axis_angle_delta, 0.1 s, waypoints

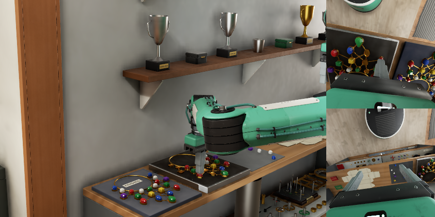R 403 -135 312, 0 0 -100, 0 100 0, 110. L 583 331 47, 0 0 -100, -1 100 0, 0. Camera -387 1483 671, 68 -68 -27, -71 -71 2

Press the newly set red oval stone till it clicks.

right position: -0.1 0.0 0.1; rotation: 0.26 -0.96 0.12 0.1
left position: 0.0 -0.7 1.0; rotation: -0.56 0.82 0.09 0.3; gripper: 2.3
